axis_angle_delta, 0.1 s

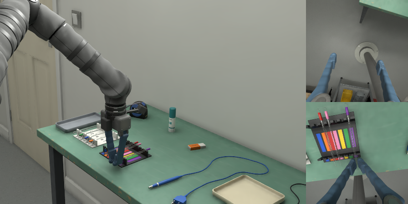R 474 -386 27, 0 0 -100, -52 -85 0, 4. L 412 94 236, 0 0 -100, -46 -89 0, 124. Camera -591 -813 645, 90 26 -34, 29 -96 3

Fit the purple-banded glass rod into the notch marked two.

right position: 0.0 0.0 0.6; gripper: 0.1
left position: 0.0 0.0 0.0
